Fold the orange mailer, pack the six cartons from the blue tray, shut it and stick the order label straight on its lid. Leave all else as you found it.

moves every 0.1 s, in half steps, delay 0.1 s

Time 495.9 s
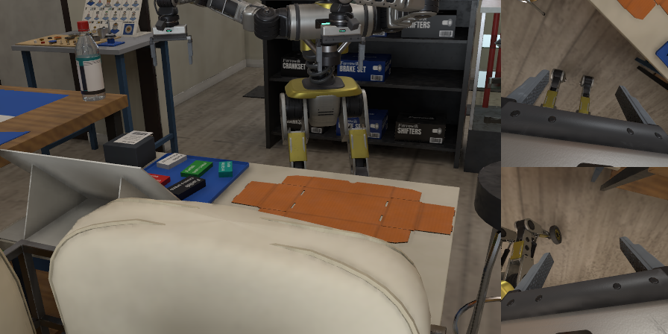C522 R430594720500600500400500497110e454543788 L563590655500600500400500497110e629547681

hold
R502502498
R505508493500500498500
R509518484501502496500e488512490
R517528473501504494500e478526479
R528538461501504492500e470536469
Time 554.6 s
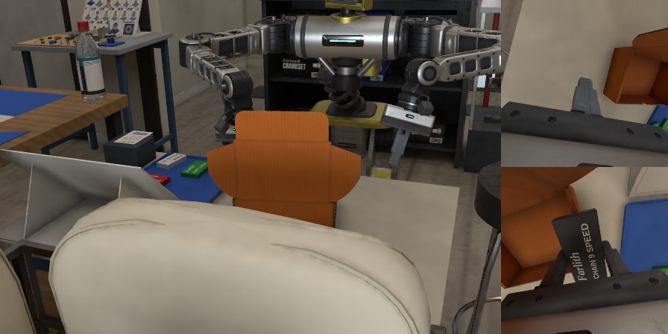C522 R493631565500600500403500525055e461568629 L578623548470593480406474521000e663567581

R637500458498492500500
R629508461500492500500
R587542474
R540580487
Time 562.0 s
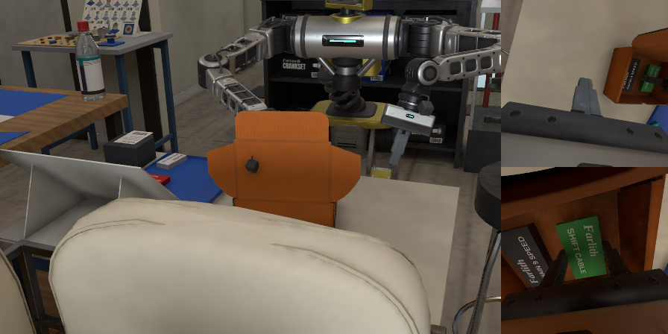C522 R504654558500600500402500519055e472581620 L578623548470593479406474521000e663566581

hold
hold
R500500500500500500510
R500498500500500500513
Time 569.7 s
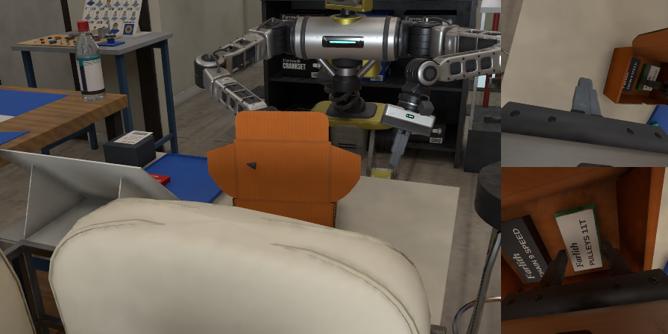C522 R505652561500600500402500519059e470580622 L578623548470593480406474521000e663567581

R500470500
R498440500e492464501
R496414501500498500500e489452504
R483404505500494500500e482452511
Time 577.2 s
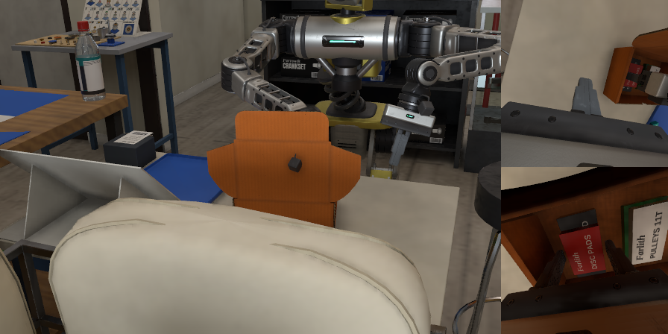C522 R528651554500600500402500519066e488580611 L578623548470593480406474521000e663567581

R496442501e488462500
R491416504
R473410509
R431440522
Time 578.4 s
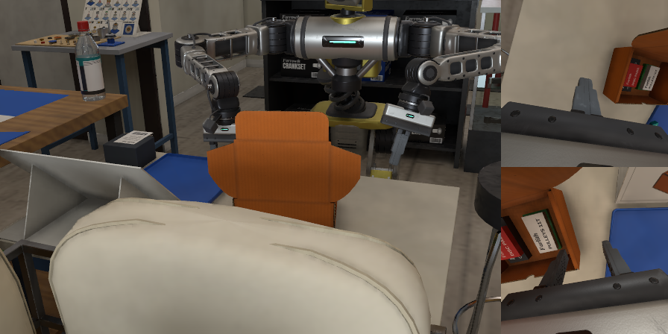C522 R478632569500600500402500519057e454569637 L578623548470593479406474521000e663567581

R375522551e468502560
R377526550
R377524550
R375524551
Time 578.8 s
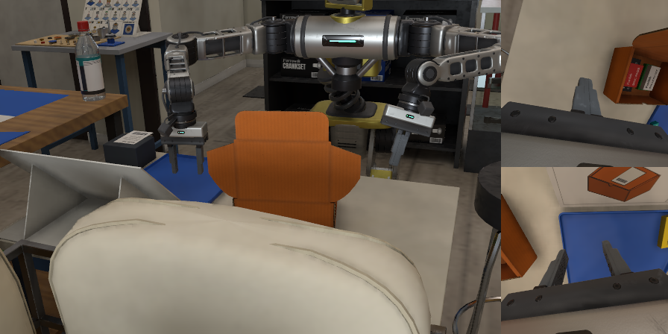C522 R450636580500600500402500519057e447570651 L578623548470593480406474521000e663567581

R375524551
R377526550
R383524549e499504508
R405520539
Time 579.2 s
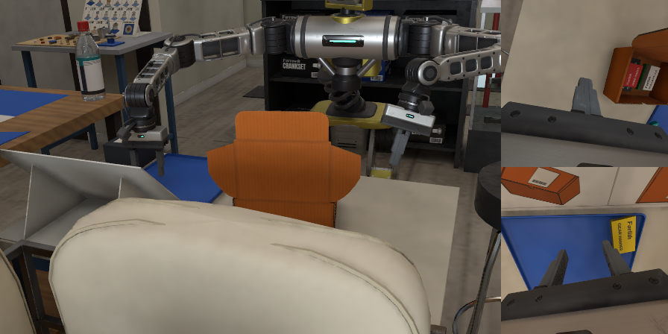C522 R423642591500600500402500519057e445573658 L578623548470593479406474521000e663567581

R434512526
R468508514
R491502504
hold
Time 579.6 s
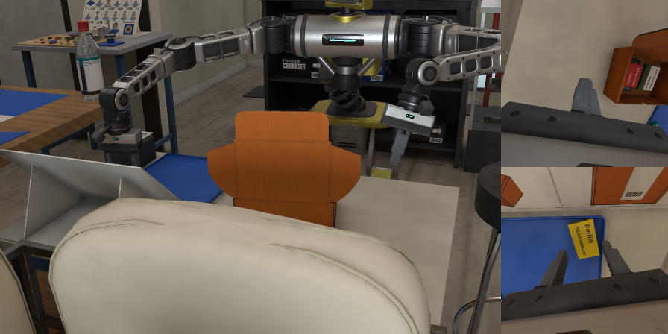C522 R408645597500600500402500519057e445574657 L578623548470593480406474521000e663566581

hold
R500516498
R500532498
R502540500
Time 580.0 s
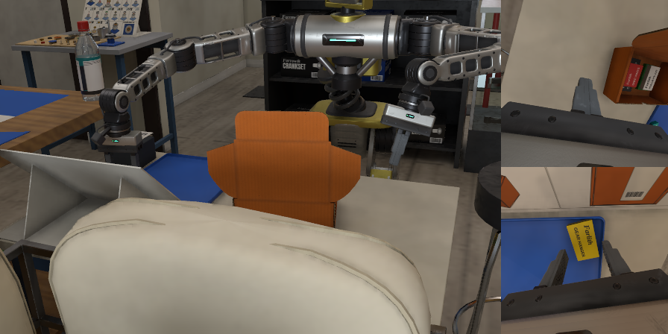C522 R408647597500600500402500519057e445575657 L578623548470593479406474521000e663566581

R502540500500498500500
R500528500
R502514500
R506504499
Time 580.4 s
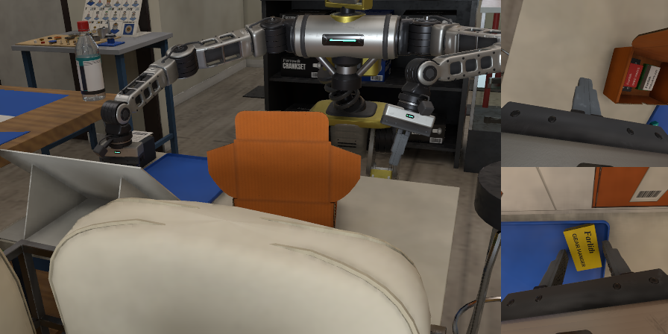C522 R408654597500600500402500518057e447579655 L578623548470593480406474521000e663566581

R512500498
R514500498
R514500498
R508506499
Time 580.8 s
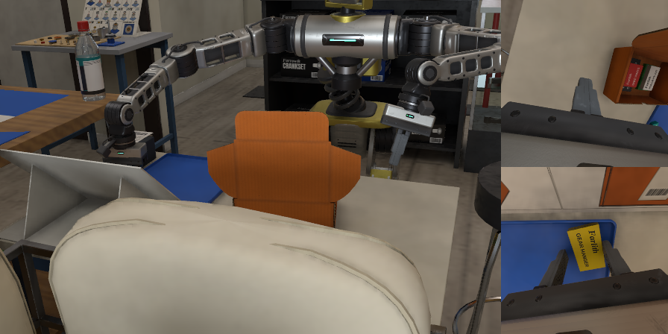C522 R410654597500600500402500518057e446579656 L578623548470593479406474521000e663566581

R500510500500500500481
R494508501
R492502501
R494502501
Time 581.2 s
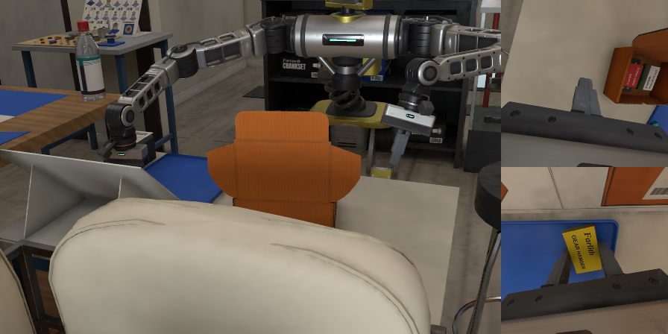C522 R410655597500600500402500518043e446579655 L578623548470593479406474521000e663566581

R496502501500500500493
R498502500500500500504
R500502500
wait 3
R500472500
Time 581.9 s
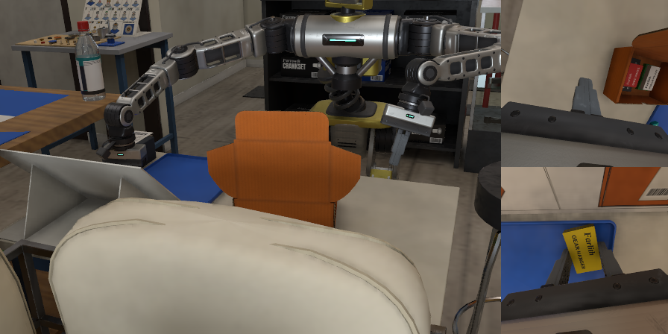C522 R410655597500600500402500518043e446579655 L578623548470593480406474521000e663566581

R508440497
R542430482
R581440465e492466514
R609456452e498472500
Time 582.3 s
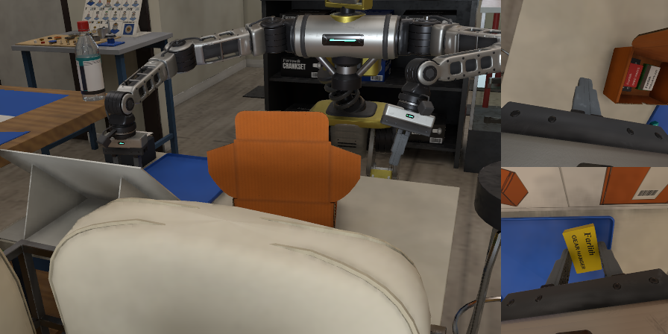C522 R413646595500600500402500518043e445575658 L578623548470593479406474521000e663566581

R625468447e505484481
R631474446e510492466
R632478444e515492457
R632480444e520494444
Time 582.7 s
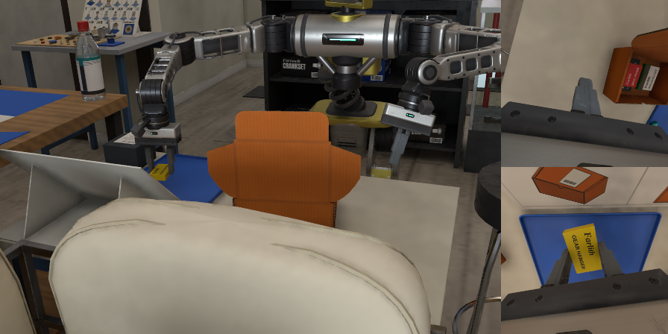C522 R439637584499600500402499518043e445570655 L578623548470593479406474521000e663565581

R630474444e526494441
R631476446e533490433
R631484446
R633490446
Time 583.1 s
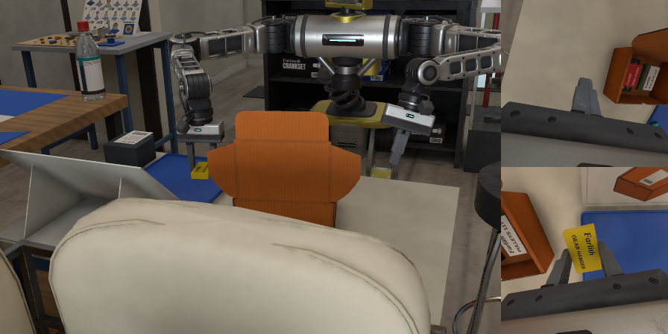C522 R468633573500600500402500518043e451569642 L578623548470593479406474521000e663566581

R631494446
R622512452e566504425
R606532457
R563558475
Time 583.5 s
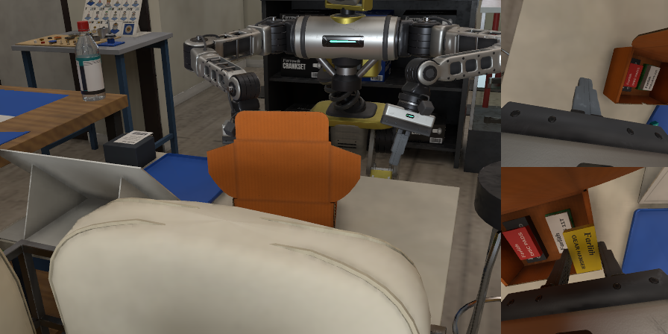C522 R496632562500600501402500518043e464569626 L578623548470593479406474521000e663567581

R521576490
R500568500
R498544500
R500520500
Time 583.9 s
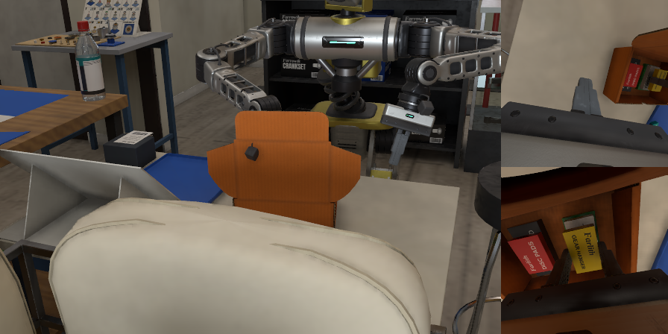C522 R504646558500600500402500518043e471577620 L578623548470593479406474521000e663567581

hold
hold
R500500500500500500510
R500500498500500500513
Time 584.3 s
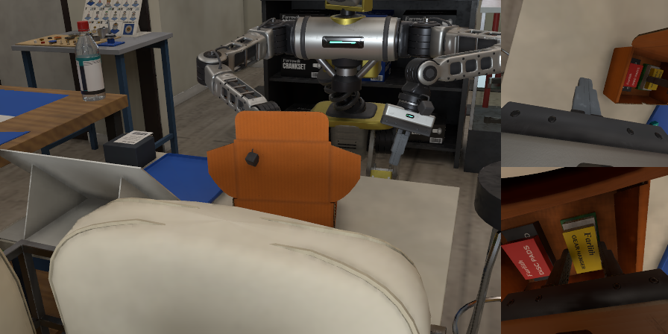C522 R504648558500600500402500518043e471578620 L578623548470593479406474521000e663567581

hold
R500494500
R500468500
R496440501
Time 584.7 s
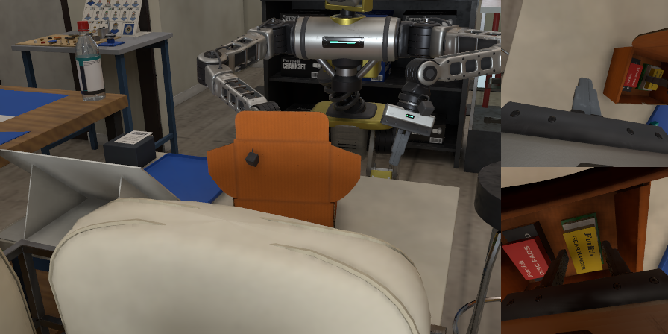C522 R504648558500600500402500518056e471578620 L578623548470593480406474521000e663567581

R477424510
R451426521500498500500
R415454535500496500500
R389486550502494500500e435484568
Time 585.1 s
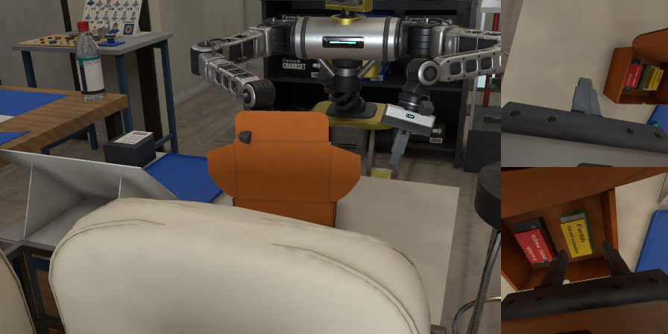C522 R499633560500600500402500518056e466571624 L578623548470593480406474521000e663567581

R389506574502492500500
R410514597500490500500
R446522617500490500500
R478528630502490500500
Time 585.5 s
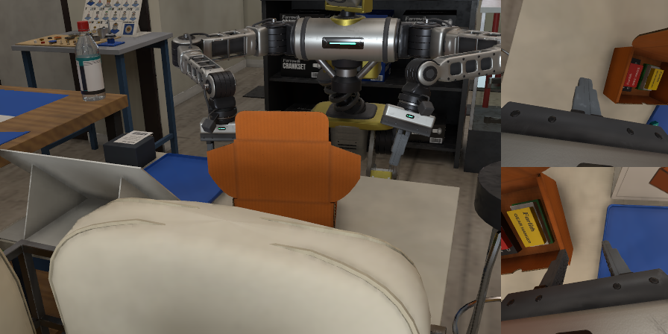C522 R477633576500600499401500512056e451570643 L578623548470593480406474521000e663567581

R497532635502490500500e463502614
R502532638502490500500
R504532635500490500500
R505532629500490500500
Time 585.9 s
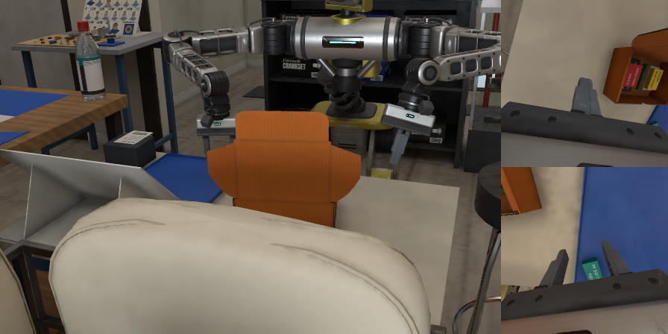C522 R474639605500600500400500504056e442571668 L578623548470593479406474521000e663567581

R504524605502490500500
R505516574502494500500
R503510540
hold
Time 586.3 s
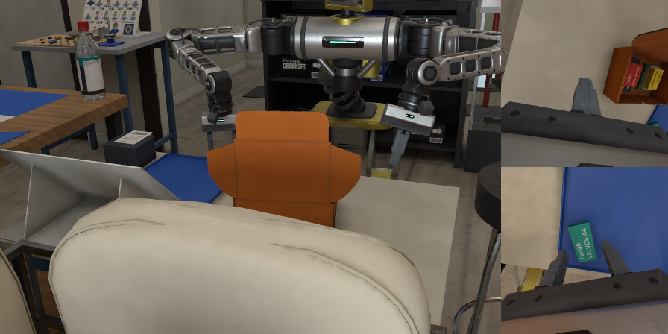C522 R475644628500600499400500498056e442571690 L578623548470593480406474521000e663567581

hold
hold
hold
R499518494
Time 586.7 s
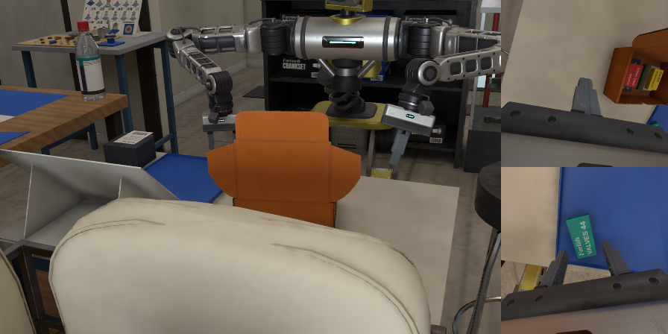C522 R475645629500600500400500498056e442571691 L578623548470593480406474521000e663567581

R498538488
R499548492
R500544498
R500530500
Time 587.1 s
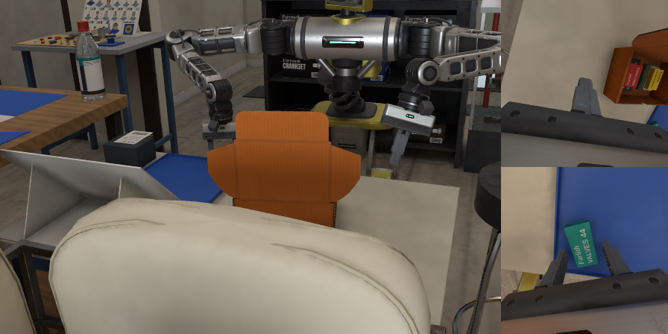C522 R474652628500600500400500498056e442573688 L578623548470593480406474521000e663567581

R500514500500498500474
R502504500
R504500499500500500500
hold
